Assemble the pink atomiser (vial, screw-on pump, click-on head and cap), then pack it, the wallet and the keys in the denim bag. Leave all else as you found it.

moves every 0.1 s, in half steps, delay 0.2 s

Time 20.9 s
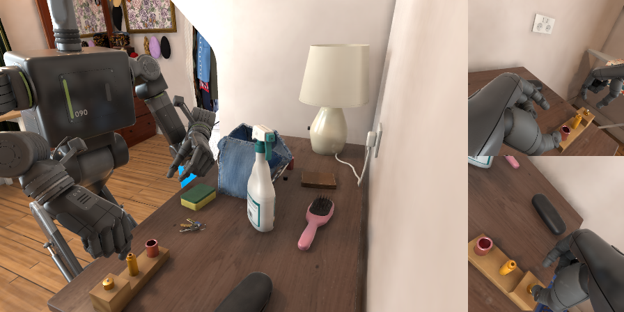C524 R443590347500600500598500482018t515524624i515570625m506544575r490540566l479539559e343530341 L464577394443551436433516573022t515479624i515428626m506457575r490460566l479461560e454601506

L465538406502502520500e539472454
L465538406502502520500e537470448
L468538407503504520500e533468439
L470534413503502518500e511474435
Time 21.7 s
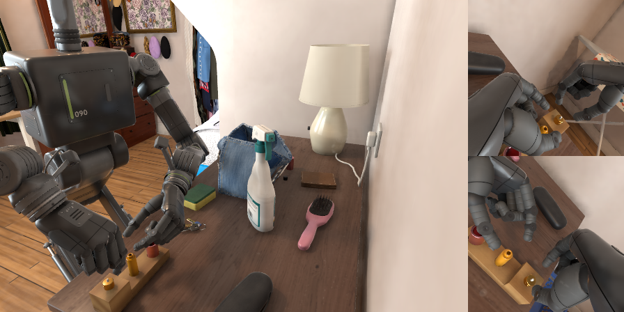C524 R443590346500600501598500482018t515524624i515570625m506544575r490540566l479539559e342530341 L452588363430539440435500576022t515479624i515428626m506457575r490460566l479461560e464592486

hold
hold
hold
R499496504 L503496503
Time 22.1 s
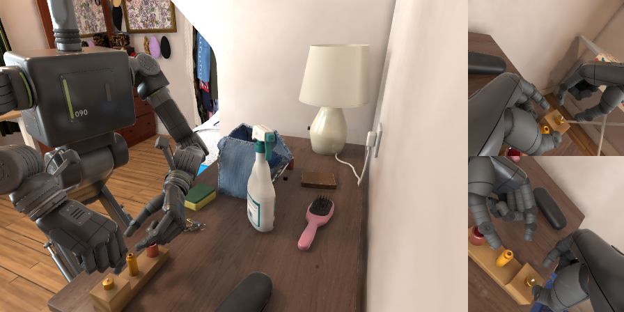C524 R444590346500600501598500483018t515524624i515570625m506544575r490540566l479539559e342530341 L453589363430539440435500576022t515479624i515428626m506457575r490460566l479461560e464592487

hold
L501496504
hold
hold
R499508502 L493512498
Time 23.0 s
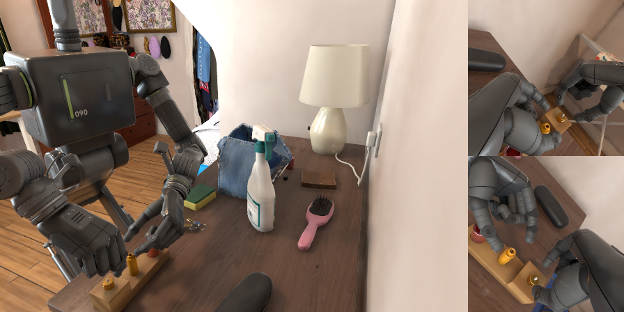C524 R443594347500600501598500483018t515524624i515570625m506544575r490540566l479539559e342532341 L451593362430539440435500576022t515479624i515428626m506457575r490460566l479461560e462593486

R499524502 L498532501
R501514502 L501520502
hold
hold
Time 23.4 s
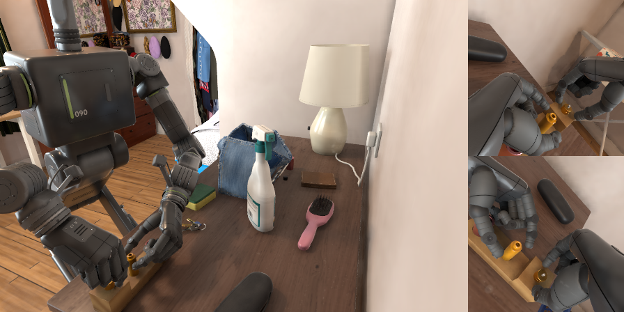C524 R443599347500600501598500482018t515524624i515570625m506544575r490540566l479539559e343534341 L450600361430539440435500576022t515479624i515428626m506457575r490460566l479461560e460594486

Rt500504500i500498500 Lt500497500i500503500
Rt500506500i500495500 Lt500494500i500506500
hold
Rt500505500i500495500 Lt500495500i500506500
Rt500504500i500495500 Lt500496500i500506500
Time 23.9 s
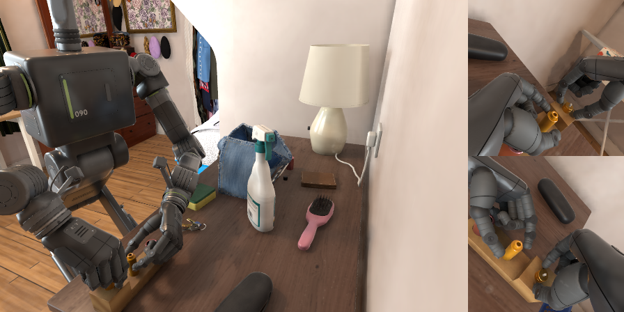C524 R443599347500600501598500482011t515529624i515566625m506544575r490540566l479539559e343534341 L450600361430539440435500576015t515474624i516433626m506457575r490460566l479461560e460594486

Rt500504500i500495500 Lt500496500i500506500
Rt500504500i500495500 Lt499496500i500506500
Rt500502499i500497499 Lt499496500i500506500
Rt501506498i501493498m500500498r500501499l500500499 Lt500499499i500503499
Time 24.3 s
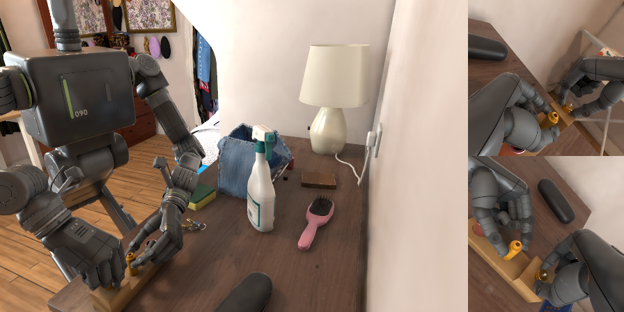C524 R443599347500600501598500482006t515532625i515562626m506544575r490540566l479539559e343534341 L450600361430539440435500576007t515470625i516439626m506457575r490460566l479461560e460594486

R499498502t501510496i502489496m500500497r500500497l500500497 L499498502t501495498i501506497m500500499r500500499l500500499
Rt501512496 Lt501490497i502510496m500500497r500500497l500500497
Rt501512497i502489497m500500497r500500497 Lt502487496i502511496l501500497
Rm500500497r500500497l501501498 Lt501488497m500500497r500500497
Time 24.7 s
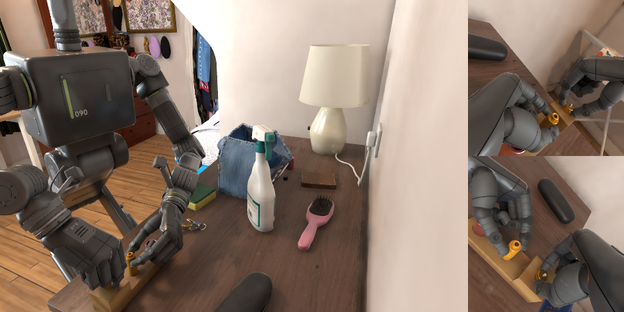C524 R443599347500600501598500482005t515533624i516561625m507544572r490540563l479539557e343534341 L450600361430539440435500576006t515470624i516441625m506456574r490460565l479461559e460594487

Rm500500497l501501498 Lm500500497r500500497l501499497
Ri501489496m500500497r500500497l501501498 Lm500500497
Rm500500497r500501497l500500498 Lm500500497r500500497
Lm500500497r500500497l500500498
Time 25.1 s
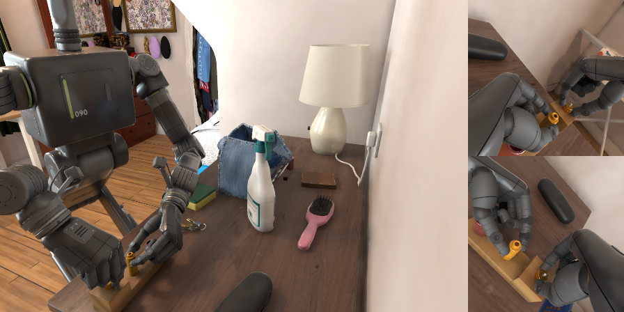C524 R443599347500600501598500482005t515533624i515561625m507544568r490540560l479540554e343534341 L450600361430539440435500576005t515469624i516441625m506456569r490460561l479460555e460594486

Rm500500497r500501498l500500498
Lt502489497m500500497r500499498l500500498
L499496504
Rm500501497r500501498l500501499 Lm500500497r500499498l500499498
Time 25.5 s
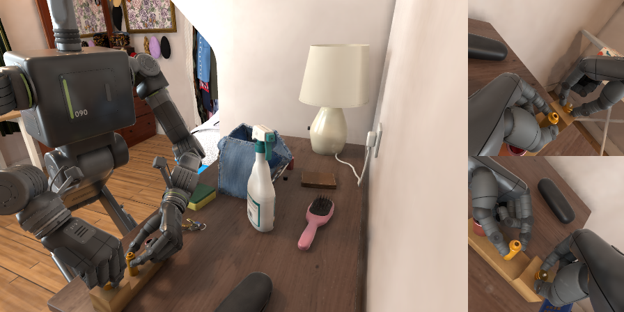C524 R443599347500600501598500482005t515533624i515561625m507544565r490541558l479540552e343534341 L450600361430539440435500576005t515469624i516441625m506456566r490460558l479460553e460594486

hold
hold
Rr499502499 Lm500499498r499499499l500499499
R501486502 L499488502
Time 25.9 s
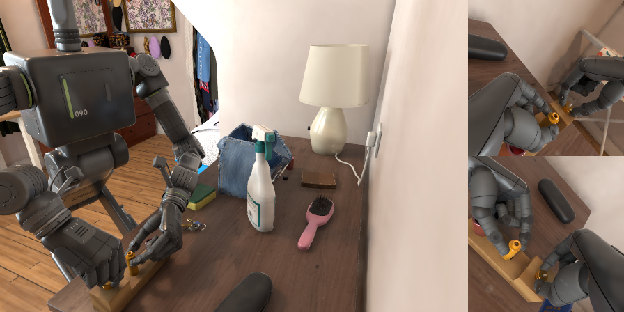C524 R443599347500600501598500482005t515533624i515561625m507545563r490542556l478541551e343534341 L450600362430539440435500576005t515469624i516441625m506456564r491459557l478459551e460594487

R501466502 L499474502
R499450502 L499460502r500498500
R499446502e496476499 L499452502
R499446502500498500500 L502450508
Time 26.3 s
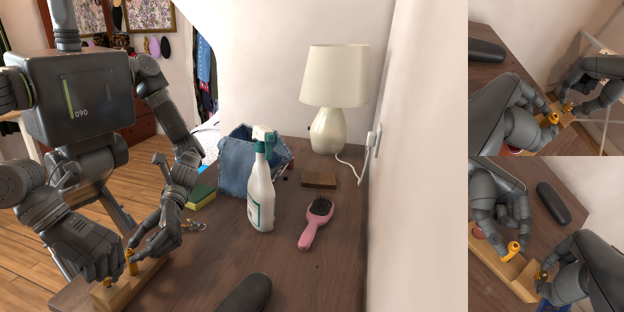C524 R443593347500600500598500483005t515533624i515561625m507545563r490543556l478541551e342532341 L450595362430539440435500576006t515469624i516441625m506455562r490458556l478458551e461593486

R501442504500492500500 L509452516
R506448515500484500500 L515466531
R515462531500476500500 L519482545
R521478546500472500500 L523496552
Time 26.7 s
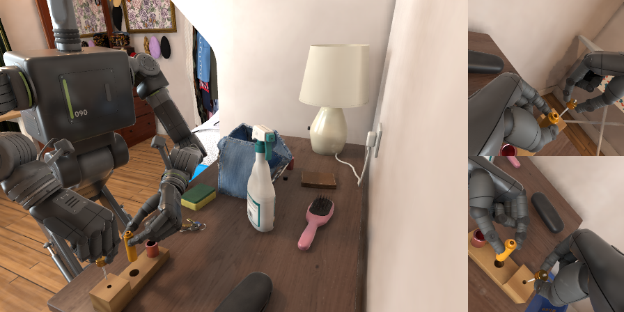C524 R444581348501600501600499490005t515533624i515561625m507545562r490543556l478541551e341528341 L452586366431540440434500575006t515469624i516441625m506455562r490457556l478458550e463593487

R525490553500472500500 L525500553
R519496545500478500500 L518500543
R509498525 L508500523
hold
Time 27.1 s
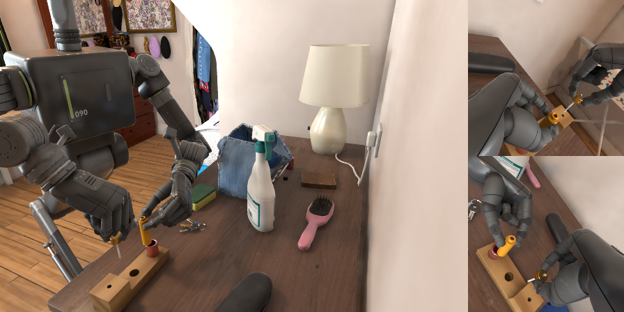C524 R448579358500600500600500508005t515533624i515561625m507545563r490543556l478541551e347527340 L456586375431539440434500575006t515469624i516441625m506455562r490457556l478458550e466593497

R498498501500500500500
hold
R501498502
Rt502513496i502488496 L501498502502500501500t502487496i501511496
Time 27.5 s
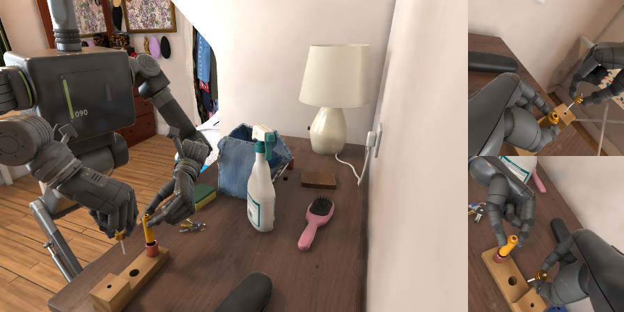C524 R448580358500600501600500508005t515533624i515561625m507545562r490543556l478541551e347527340 L456587375430539440435500576006t515469624i516441625m506455562r490457556l478458550e466593497

L501502498507500502500i501512496
Rt502514496 L501504496507500502500i502512496
Ri502487496 L502510499
L501518502
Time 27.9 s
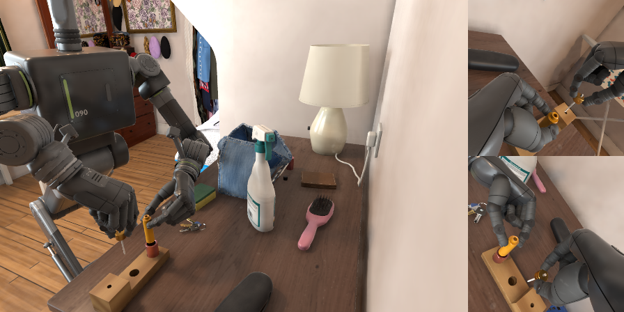C524 R448580358500600500600500508005t515533624i516561625m507545562r490543556l478541551e347527340 L456587374430541441435496576005t516468624i516441625m506455562r490457556l478458550e466593496

L499530504
L499536502
L501538502
R502496508 L501532502
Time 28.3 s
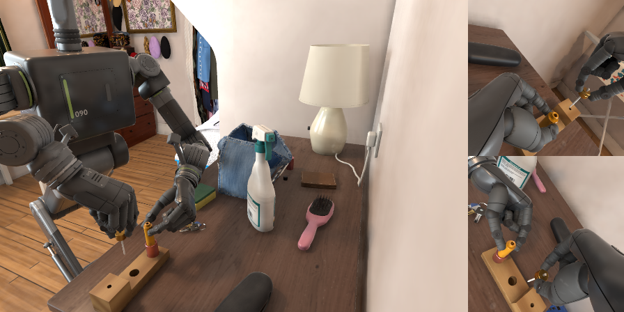C524 R448580358500600500600500508005t515534624i515561625m507545562r490543556l478541551e347527340 L457594374430541441435496576005t516468624i516441625m506455562r490457556l478458550e465594497

R507496519 L501520502
R511496526 L499508502t501494498i501506498
R512496528 L499502504t499500500i500501500
R510496528 Lt500501500i500499500
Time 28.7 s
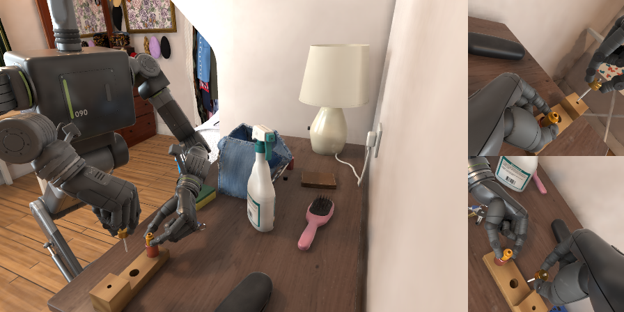C524 R450579361500600501600500508005t515534624i515561625m507545562r490543556l478541551e349527340 L456599374430541441435496576006t516469624i516441625m506455562r490457556l478458550e464595498

R510498528 Lt500501500i500498500
R512498528 Lt501502500i500498500
R512498528e518494499 Lt501503500i500497500
R512496528 Lt500496500i500505499m500501511r500503509l501503509
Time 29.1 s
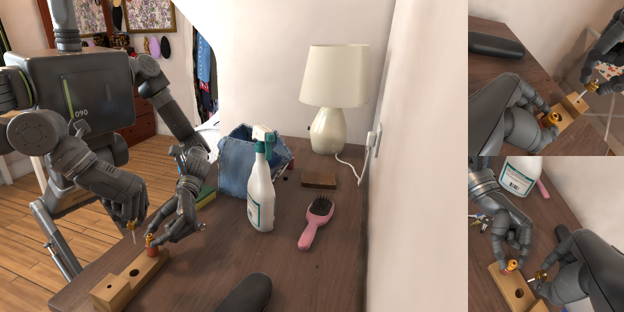C524 R452579366500600501600500508005t515534624i515561625m507545562r490543556l478541551e353528340 L456599375430541441435496575009t516471624i516438626m506455562r490457556l478458550e464595498

R510496528 L501496502t500490498i501511497m500501509r500503507l501502507
R510496528 Lt499499500i500502500m500501510r500502508l500502508
R512496528 Lt500498500i500501500l500500503
R510498522 Lt501493498i501506498m500500501r500500501l501500500
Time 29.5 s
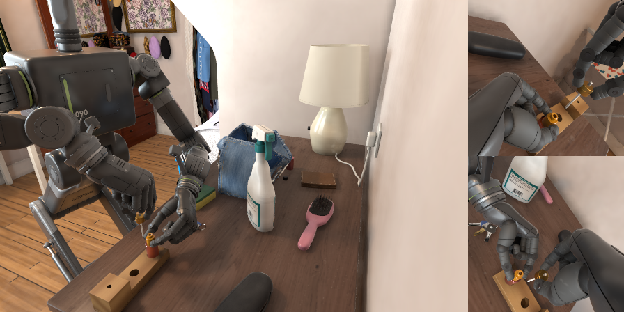C524 R454579372500600500600500508005t515534624i515561625m507545562r490543556l478541551e357527340 L457599375430541441435496575007t515470624i516440625m507457573r490460564l479461559e464595498

R503498512 Lt501487497i502512496m500500497r500500497l501500497
hold
Lt501488497i502513496m500500497r500500497l501500497
Lm500500497r500500497l501500498
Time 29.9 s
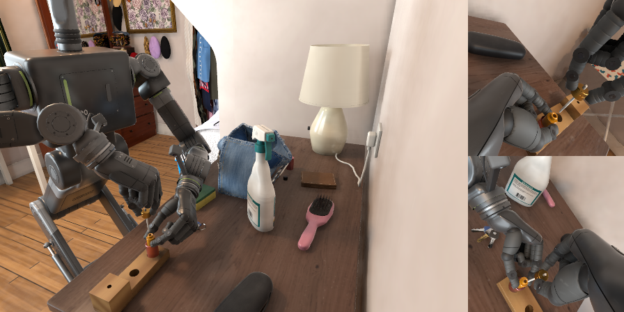C524 R455579374500600500600500508005t515534624i515561625m507545562r490543556l478541551e359527340 L457599375430541441435496575005t515468624i516441625m507457571r490460563l479461557e464595498

R501502504 Lt502488496m500500497l500500498
R501510504501500498500 Lm500500497r500500497l500500498
R501516504
R501514502 Lm500500497r500499497l500499498
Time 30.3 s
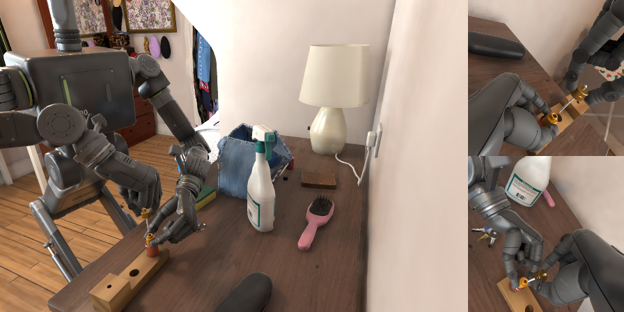C524 R455580374501600501600499508005t515534624i515561625m507545562r490543556l478541551e359527340 L457599375430541441435496575005t515468624i516441625m507456568r490460560l479461554e464595498

R501518502
R499526502
R499534502 Lm500499497r499499499l500499499
R501534502
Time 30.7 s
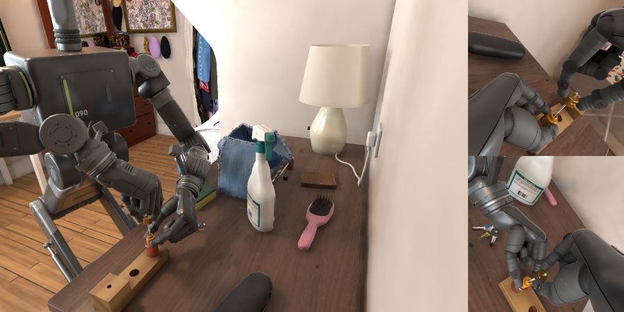C524 R455585374501600501600499508005t515534624i515561625m507545562r490543556l478541551e359530340 L457599375430541441435496575005t516468624i516441625m507456565r490459557l479460552e464595498

R501528502
R499516504 Lr500499499l500499499
R499508504
R499506504
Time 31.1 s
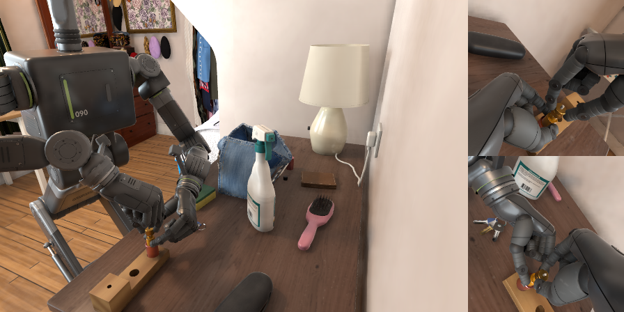C524 R455591374501600501600499508005t515534624i515561625m507545562r490543556l478541551e359533341 L457599374430541441435496575005t516468624i516441625m507455563r490458556l478459551e464595498

R501504502
hold
hold
Rt501509498i502491498m500500501
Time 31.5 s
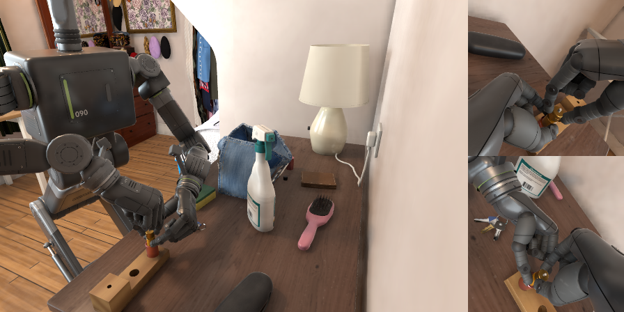C524 R456592374501600501600499508005t515534624i515561625m507545562r490543556l478541551e359533341 L457599375430541441435496575005t516468624i516441625m507455563r490458556l478458551e464595498

Rt500499499i500501499m500500502r500499501l500500501
Rt500495500i500505500r500499502l500499502
Rt497496500i503504500m500500503r500499503
R499498502t492499500i508501500l501499502
Rt488504500i511496500m500500502r500500502l501500502
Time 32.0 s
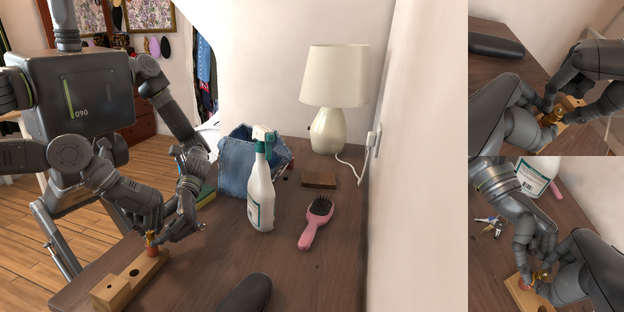C524 R456592374501600501600499508009t515531624i516564625m507545564r490542557l478541552e359533341 L457599375430541441435496575005t516468624i516441625m507455563r490458556l478458551e464595498

Rt488506500i510494500m500500502
Rt495507500i505493500r500500501
Rt503509500i499492499r500500501l500500501
Rt508511498i495489497
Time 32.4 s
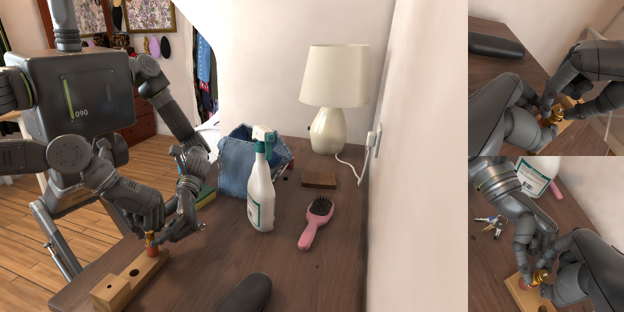C524 R455592374501600501600499508005t502533624i528561626m507545567r490542560l478541554e359533341 L457599375430541441435496575005t516468624i516441625m507455563r490458556l478458551e464595498

Rt510508499m500500501r500500501
Ri496493498
Rt509506499i496494498l501500501
Rt509507498i495493497
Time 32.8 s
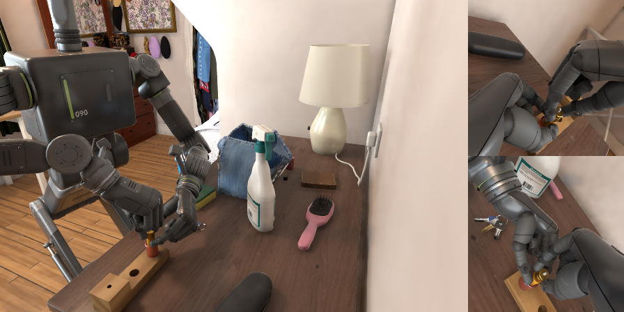C524 R455592374501600501600499508000t505538624i526556625m507545568r490542561l478541555e359533341 L457599375430541441435496575005t516468624i516441625m507455563r490458556l478458551e464595498

Rt510508498i495493497
Rt510509497i495492496
Ri495492496
Rt509511496
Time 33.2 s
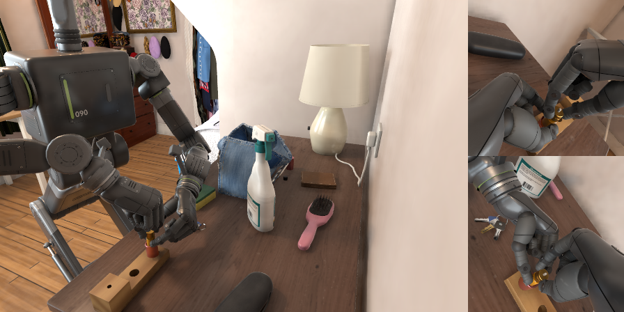C524 R455592374501600501600499508003t509535625i522559626m507545568r490542561l479540556e359533341 L457599375430541441435496576005t516468624i516441625m507455563r490458556l478458551e464595498

Ri498490497m500500501
Rt503500499i498500500
Rt502498499i499502500
Rt501496500i499504500
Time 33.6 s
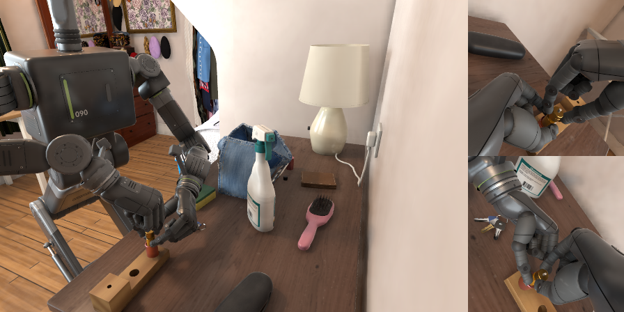C524 R455592374501600501600499508006t516533625i516562626m507545569r490542561l479540556e359533341 L457599375430541441435496576005t516468624i516441625m507455563r490458556l478458551e464595498

Rt499497500i500503500
Rt493499500i505502500r500500501
Rt488502500i510498500
Rt487505500i512495500
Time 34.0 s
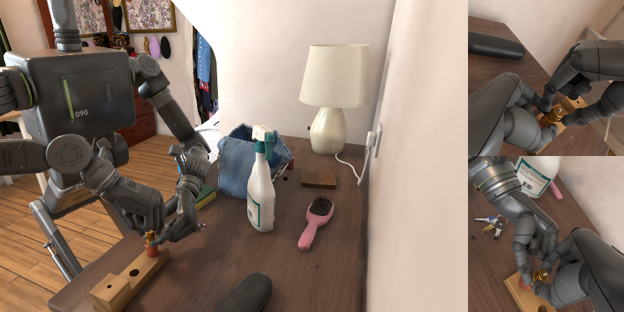C524 R455592374501600501600499508011t516530624i515565626m507545569r490542561l479540556e359533341 L457599375430541441435496575005t516468624i516441625m507455563r490458556l478458551e464595498

Rt492507500i508493500
Rt500509500i502492499
Rt506511499i496490498
Rt509511498i495489497
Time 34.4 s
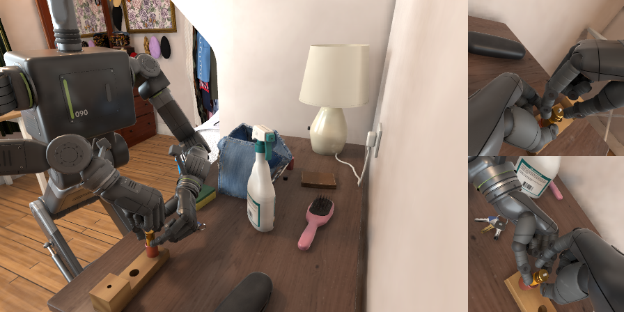C524 R455592374501600501600499508001t503536625i528559626m507545569r490542562l479540556e359533341 L457599375430541441435496575005t516468624i516441625m507455563r490458556l478458551e464595498

Rt509507499i496493498
Rt509506499
R501500502t510506498i496494497
Ri495493497
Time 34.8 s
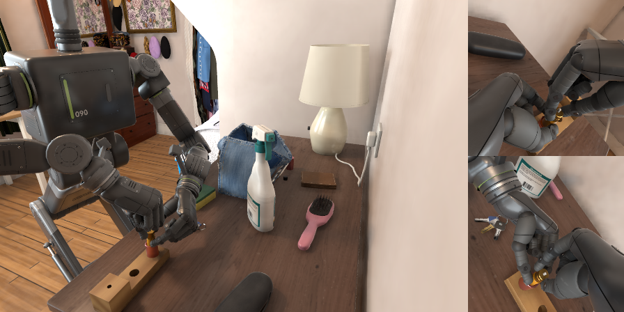C524 R455592374501600501600499508000t505537625i525557626m507545569r490542562l479540556e359533341 L457599375430541441435496575005t516468624i516441625m507455563r490458556l478458551e464595498

Rt510508497i495493496
Rt510509497i495492497
Ri496492497
Rt508512496
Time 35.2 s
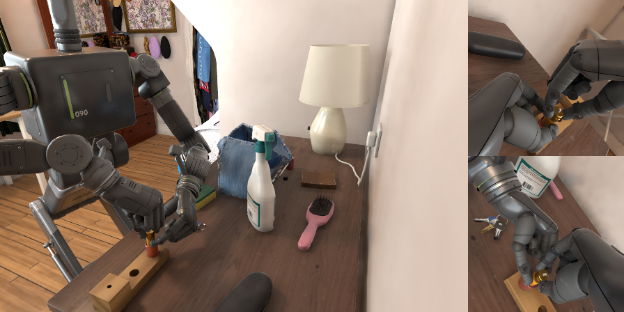C524 R456592374501600501600499508004t510534625i521559626m507545569r490542562l479540556e359533341 L457599375430541441435496576005t516468624i516441625m507455563r490458556l478458551e464595498

Rt506512496i499490497
Rt502500500i498501500
Rt501496500i499504500
Rt499496500i499504500
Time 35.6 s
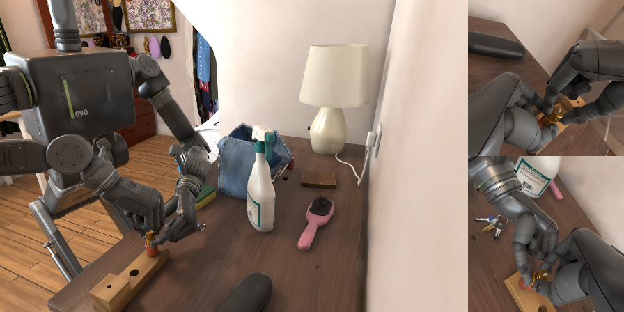C524 R456592374501600501600499508005t517533625i516561626m507545569r490542562l479540556e359533341 L457599375430541441435496576005t516468624i516441625m507455563r490458556l478458551e464595498

Rt495497499i503503499
Rt490501500i509500500
Rt487505500i512496500
Rt489506500i511494500
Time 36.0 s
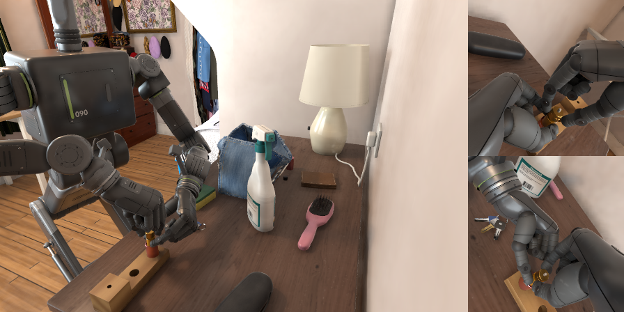C524 R456593374501600501600499508011t514529624i517565625m507545569r490542562l479540556e359533341 L457599374430541441435496575005t516468624i516441625m507455563r490458556l478458551e464595498

Rt496508499i504493499
Rt504509499i498491498
Rt508511498i494489497
Rt509507499i495492498
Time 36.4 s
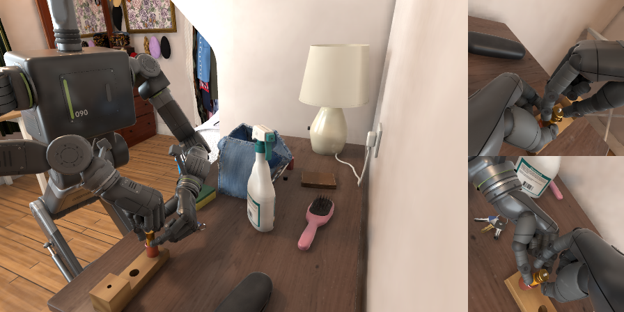C524 R456593374501600501600499508001t502536624i528558625m507545569r490542562l479540556e359533341 L457599375430541441435496575005t516468624i516441625m507455563r490458556l478458551e464595498

Rt509506499i496494498
Ri496494498
Rt509507498
Rt510508498i496493497
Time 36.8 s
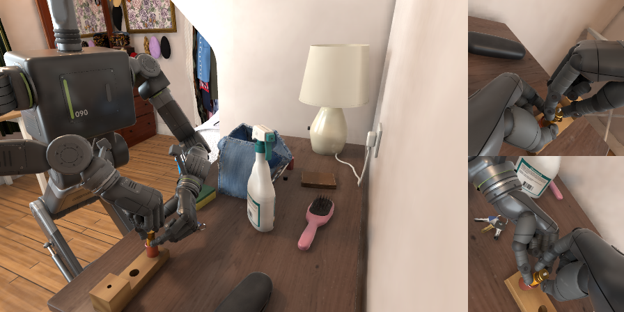C524 R456592374501600501600499508000t506536625i524557626m507545569r490542562l479540556e359533341 L457599375430541441435496575005t516468624i516441625m507455563r490458556l478458551e464595498

Rt510509497i495492497
Rt510510497
Rt509511496i496491496
hold
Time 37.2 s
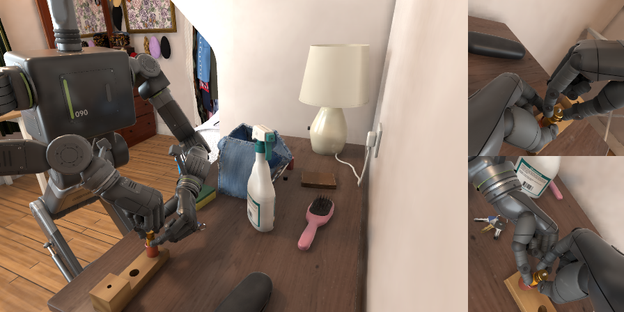C524 R456592374501600501600499508004t511533625i519560626m507545569r490542562l479540556e359533341 L457599375430541441435496576005t516468624i516441625m507455563r490458556l478458551e464595498

Rt503501499i498501499
Rt502498500i500503500
Rt501496500i499504500
Rt498497500i501503500
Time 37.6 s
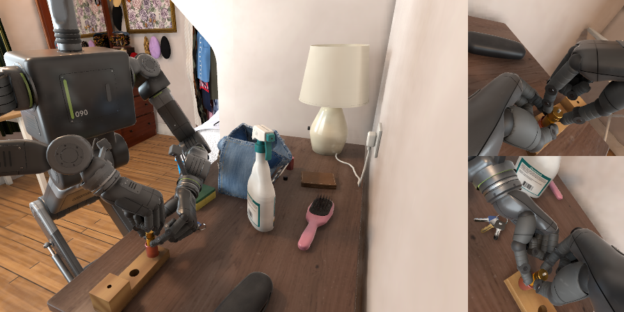C524 R456593374501600501600499508007t516532625i515563625m507545569r490542562l479540556e359533341 L457599375430541441435496576005t516468624i516441625m507455563r490458556l478458551e464595498

Rt492499500i506501500
Rt487503500i511497500
Rt487506500i512494500
Rt493507500i507493500
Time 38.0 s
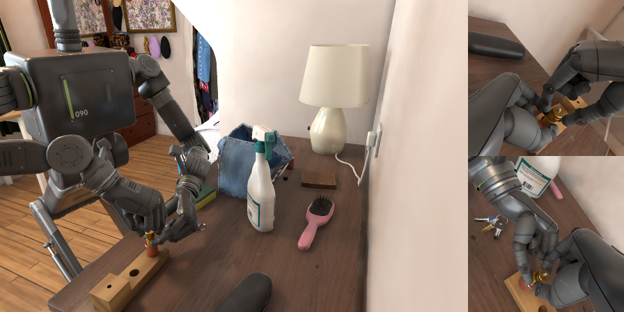C524 R456593374501600501600499508011t512529625i519565626m507545569r490542562l479540556e359533341 L457599375430541441435496575005t516468624i516441625m507455563r490458556l478458551e464595498

Rt501509499i500492499
Rt507511498i495490497
Rt509511498i495490497
Rt509506499i496493498
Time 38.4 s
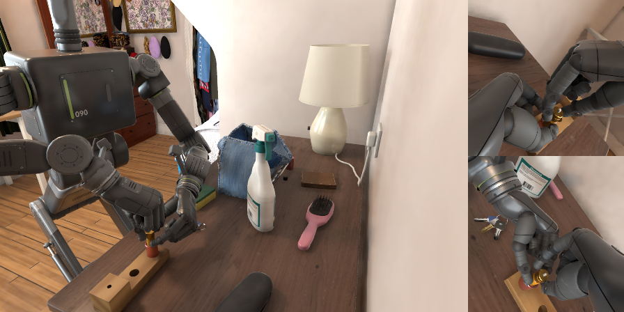C524 R456593374501600501600499508000t503537625i527557625m507545569r490542562l479540556e359533341 L457599375430541441435496575005t516468624i516441625m507455563r490458556l478458551e464595498

Rt510506499
Ri496493497
Rt510507498i496493497
Rt510508497i495493496
